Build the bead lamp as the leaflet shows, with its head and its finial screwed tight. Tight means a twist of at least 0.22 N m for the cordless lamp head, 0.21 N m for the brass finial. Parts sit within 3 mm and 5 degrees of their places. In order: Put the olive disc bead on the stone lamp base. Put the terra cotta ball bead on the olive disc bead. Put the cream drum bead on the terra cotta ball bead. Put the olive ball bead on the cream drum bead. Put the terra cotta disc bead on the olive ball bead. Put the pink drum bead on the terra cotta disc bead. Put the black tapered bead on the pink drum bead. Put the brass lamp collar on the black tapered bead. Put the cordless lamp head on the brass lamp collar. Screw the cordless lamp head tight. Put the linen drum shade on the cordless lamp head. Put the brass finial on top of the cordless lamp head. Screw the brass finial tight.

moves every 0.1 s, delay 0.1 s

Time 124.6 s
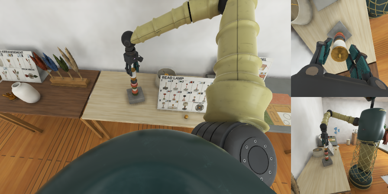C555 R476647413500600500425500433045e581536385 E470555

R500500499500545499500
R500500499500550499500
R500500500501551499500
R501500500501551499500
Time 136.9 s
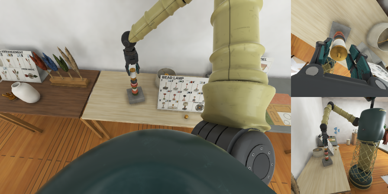C555 R476647413500600500587500549053e563513380 E470555

R500500500499447500500
R500500500499447500500
R500500499500448500500
R499500499500447501500
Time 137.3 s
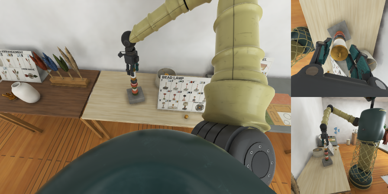C555 R476647413500600500535500594053e569519382 E470555

R499500499499447500500
R499500500500447500500
R500500500500447500500
R500500499499448500500
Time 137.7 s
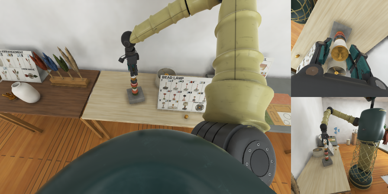C555 R476647413500600500457500590053e574526384 E470555

R500499499499448500500
R499500499500449501500
R499500500500450501500
R500500499500450500500
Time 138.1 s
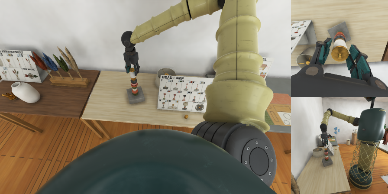C555 R476647413500600500406500534053e578531385 E470555

R499499500500450500500
R499499499500450500500
R500500499500449500500
R500500499500449500500
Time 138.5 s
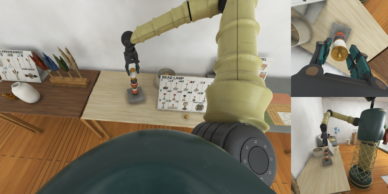C555 R476647413500600500408500460053e580535385 E470555

R500500500500463500500
R499499500500483500500
hold
hold
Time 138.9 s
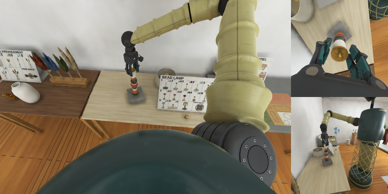C555 R476647413500600500434500425053e581537385 E470555

R500500499500503500480
R500500500500512500500
R500500500500523500500
R500500500500535499500
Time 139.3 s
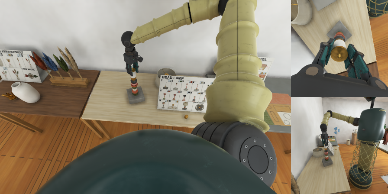C555 R476647413500600500425500433040e581537386 E470555

R500500500500545499500
R500500500501550500493
R500500500501551499500
R500500500500551499500
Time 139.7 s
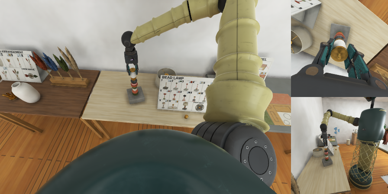C555 R476647413499600500400500494040e580534385 E470555

R501500500500551499500
R501500500500551499500
R501500500500552499500
R501500500500553499500
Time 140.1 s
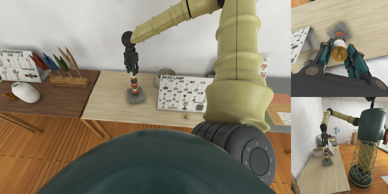C555 R476647413499600500425499566040e578530385 E470555

R501500500500553499500e488484497
R501500499500553498500
R502500499500553498500
R502500499500553499500
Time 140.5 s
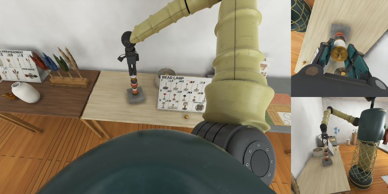C555 R476647413499600500495500600040e573524383 E470555

R502500499500553499500
R502500499500553499500
R502500498500554499500
R502500498500553499500
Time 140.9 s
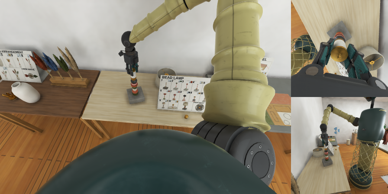C555 R476647413499600500568500573040e568518382 E470555

R502500498499553499500e479480494
R501500498499553499500
R501499498500553499500
R501499498500553498500
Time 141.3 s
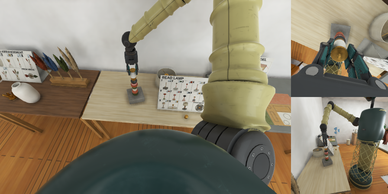C555 R476648413499600500600501502040e560510379 E470555

R501499498500553498500
R501499498500554498500
R501499498500553498500e465479487
R500499498499553498500
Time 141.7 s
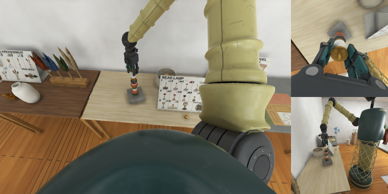C555 R476648413499600501571501429040e550502375 E470555

R500499498499553499500
R500499498499553499500
R500499499499552499500e461485485
R500499499499537498500
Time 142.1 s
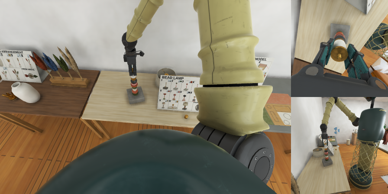C555 R476648413499600500499500400040e536494369 E470555

R500499499500516498500
hold
hold
R501499499500489500515
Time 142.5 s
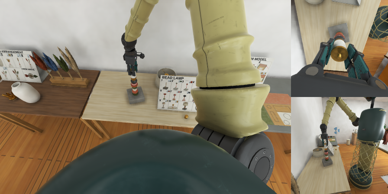C555 R476648413500600500475500403040e527492366 E470555

R500499499500476500513
R500499499500462500500
R500500500500452500500
R500501500500447500500
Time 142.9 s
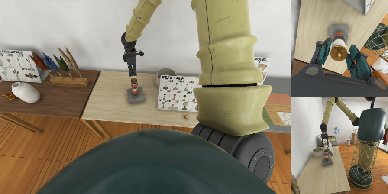C555 R476647413500600500517500402053e533494369 E470555

R500500500499447501500
R500499499499447501500
R500500500500447500500
R499501500500447500500
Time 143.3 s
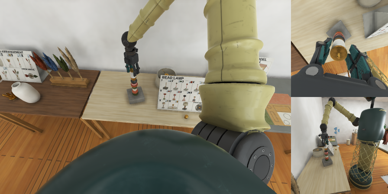C555 R476647413500600500583500444053e549502375 E470555

R498500500500447501500e525519509
R499500499499447501500
R500499499500448500500
R500500499500448500500
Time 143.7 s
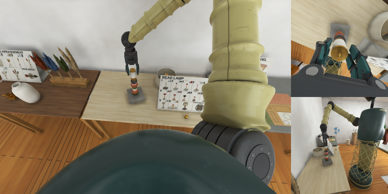C555 R476648413500600500598500521053e560511379 E470555

R499500499499447500500
R499500500499447500500
R500500500500447501500
R500500499500447501500
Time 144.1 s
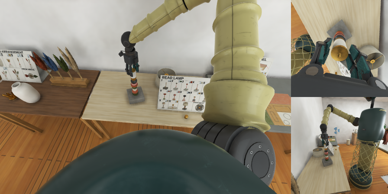C555 R476648413501600500553500585053e568519382 E470555

R500500499500447500500
R499500500500447500500
R499500499499447500500
R500500499499447500500
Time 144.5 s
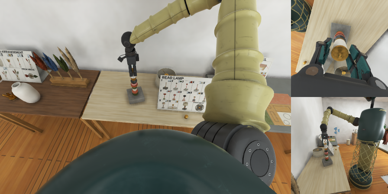C555 R476648413500600500476500597053e573525384 E470555

R500500500500447500500
R499500500500448500500
R499499499499449500500
R499499499499450500500
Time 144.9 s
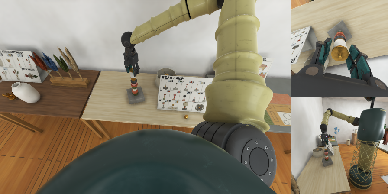C555 R476648413500600500414500551053e577531385 E470555

R500500499500450501500
R500500500500450501500
R500500500500450500500
R499500500500449500500
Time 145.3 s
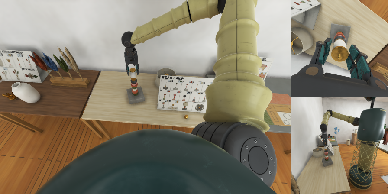C555 R476648413500600500402500478053e580535385 E470555

R499500499500449500500
R500499499500463500500
R500500499500484500500
hold
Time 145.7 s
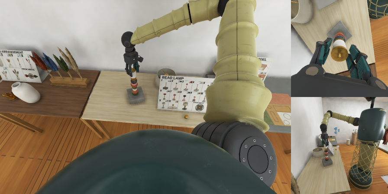C555 R476648413500600500433500426053e581538386 E470555

R499500500500500500500
hold
R500499499500500500480
R500499499500507500500
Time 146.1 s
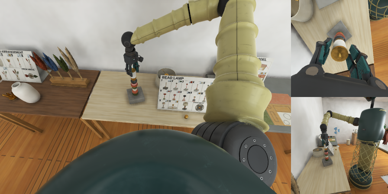C555 R476648413500600500434500425053e581538386 E470555

R500500499500518500500
R500500500500531500500
R500500500500543500500
R500500500500549499500
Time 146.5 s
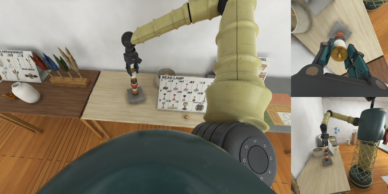C555 R476648413500600500412500452040e581537386 E470555

R500500500500551499500
R500500500500552499500
R500500500501552499500
R501500500501552499500
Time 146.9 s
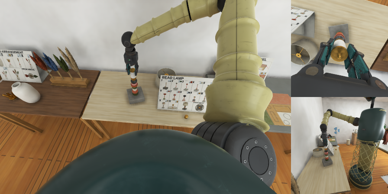C555 R476648413499600500404499526040e579533385 E470555

R501500500500552499500
R501500500500552499500
R501500500500551499500
R501500499500552499500
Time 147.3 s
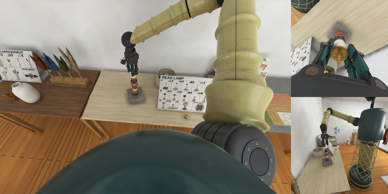C555 R476648413499600500450500587040e576529384 E470555

R502500499500552499500
R502500499500551499500e487484496
R502500499500551499500
R502500499500552499500
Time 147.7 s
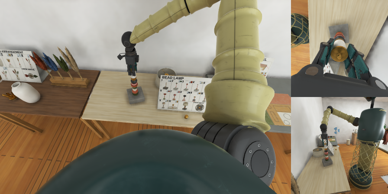C555 R476647413499600500525500597040e572523383 E470555

R502500498499552499500
R502500498499552499500
R502500498499552499500
R501500498500552499500
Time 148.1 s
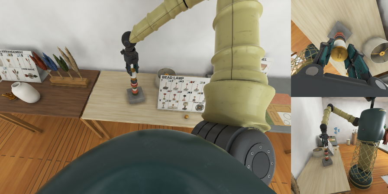C555 R476647413499600500586501550040e567517381 E470555

R501500498500551499500e477479493
R501500498500548499500
R501500498499542498500
R501500498499535498500
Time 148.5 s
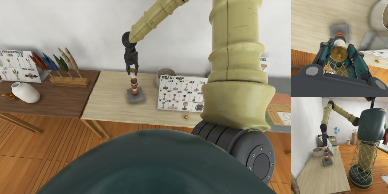C555 R476648413499600500596501473040e557508378 E470555

R501500498500529499500
R501500498500525499500
R501500498500521498500
R501499498500514499500
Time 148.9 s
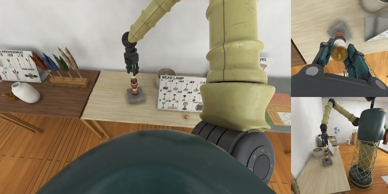C555 R476648413499600500580501439040e551504376 E470555

R501500499499508499500
R501500499499505499500
R501500499500504499500
R501500499500504499500
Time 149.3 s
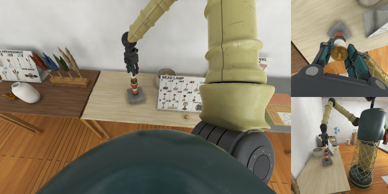C555 R476648413499600500575501433040e550503376 E470555

R501500499500504499500
hold
hold
R500500500500500500500
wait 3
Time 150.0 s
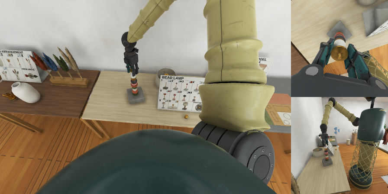C555 R476648413500600500572501431040e549502375 E470555

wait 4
R500500500500500500524
hold
R500499499500501500500
R500499498
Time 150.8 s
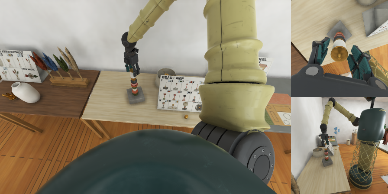C555 R476648413500600500572501431064e549502375 E470555

hold
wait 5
R500500500
hold
hold
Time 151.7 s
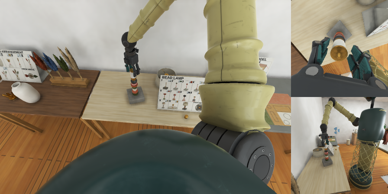C555 R476648413500600500572501430064e549502375 E470555

R499492500500500500491
R499483500
R500474499
R500470499
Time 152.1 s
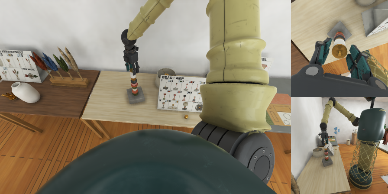C555 R476643413500600500572501430055e551501374 E470555

R501474502500500499500
R504483504501499499500
R507494508502498498500
R511504511503497498500
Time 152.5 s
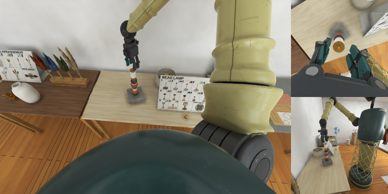C555 R477634414500600502572501431055e555496371 E470555

R516514516504497497500
R521521520506496497500
R526528525507494497500
R531533529509493496500
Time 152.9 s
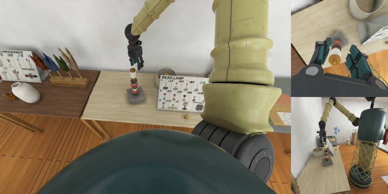C555 R485640422504600509576503435055e554497372 E470555

R534537534510493495500
R536539536511493495500
R537539536512492496500
R537539535512492496500e465515509
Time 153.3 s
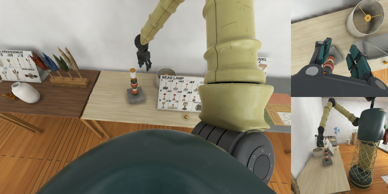C555 R500657437509597523583506445055e549503376 E470555

R534536533511493497500
R531533531511494497500e455520508
R528530528510494498500e473524510
R525527525509495498500e510528514
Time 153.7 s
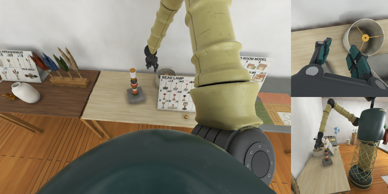C555 R514673452510592539589510455055e535511380 E470555

R524525523508496498500e538532517
R523523522508496499500e545531515
R520521520507496500500
R514516515506497500500
